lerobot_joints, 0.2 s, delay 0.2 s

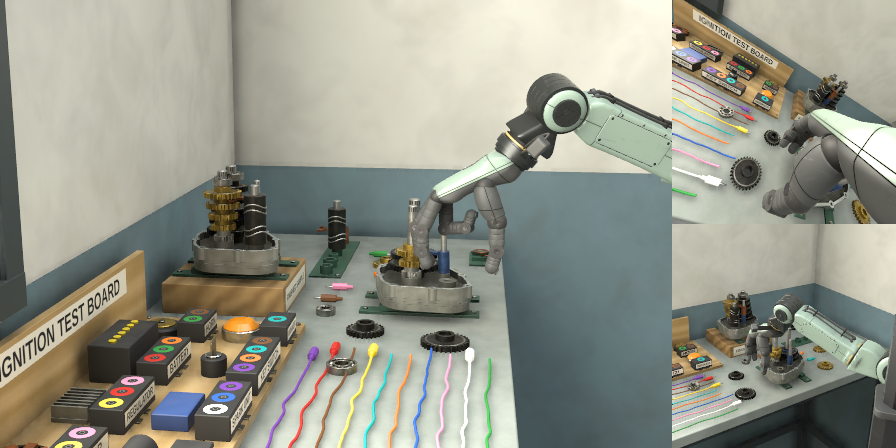R joints -76 6 107 -18 -79 35, 253 504 121, -4 6 -100, 76 65 1, 75, tips 20 9 149, 31 103 150, 8 104 150, -14 49 80. Torso joints 788. Base. Camera -805 1357 457, 84 -51 -21, -52 -85 0
{"j1.pos": -75.6, "j2.pos": 5.7, "j3.pos": 106.7, "j4.pos": -18.0, "j5.pos": -79.0, "j6.pos": 34.9, "grip.pos": 65, "thumb_x.pos": 19.5, "thumb_y.pos": 9.1, "thumb_z.pos": 148.9, "index_x.pos": 30.5, "index_y.pos": 103.2, "index_z.pos": 150.0, "middle_x.pos": 8.2, "middle_y.pos": 103.8, "middle_z.pos": 149.8, "ring_x.pos": -13.6, "ring_y.pos": 48.5, "ring_z.pos": 80.0, "t1.pos": 788.3, "forward.pos": 0.0, "left.pos": 0.0, "turn_left.pos": 0.0}

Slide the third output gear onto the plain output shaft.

{"j1.pos": -75.2, "j2.pos": 7.9, "j3.pos": 98.8, "j4.pos": -11.4, "j5.pos": -71.0, "j6.pos": 19.5, "grip.pos": 65, "thumb_x.pos": 19.6, "thumb_y.pos": 8.7, "thumb_z.pos": 148.9, "index_x.pos": 30.6, "index_y.pos": 103.0, "index_z.pos": 150.0, "middle_x.pos": 8.3, "middle_y.pos": 103.8, "middle_z.pos": 149.9, "ring_x.pos": -13.6, "ring_y.pos": 48.5, "ring_z.pos": 80.1, "t1.pos": 788.2, "forward.pos": 0.0, "left.pos": 0.0, "turn_left.pos": 0.0}
